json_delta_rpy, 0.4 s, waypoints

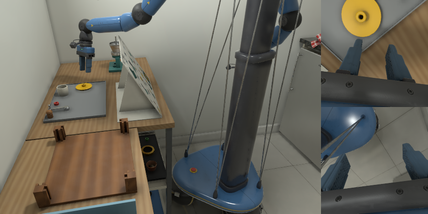R 143 -215 739, 10 0 -99, 76 -64 8, 94. L 449 642 940, -9 20 -98, 93 38 -1, 43. Base. Camera -874 897 1420, 77 -41 -49, -48 -88 -2

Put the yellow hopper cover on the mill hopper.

{"right": {"position": {"x": -0.2, "y": -0.1, "z": -0.1}}, "left": {"position": {"x": -52.7, "y": 34.5, "z": -35.0}, "rotation": {"roll": -0.6, "pitch": -0.9, "yaw": 12.3}}}
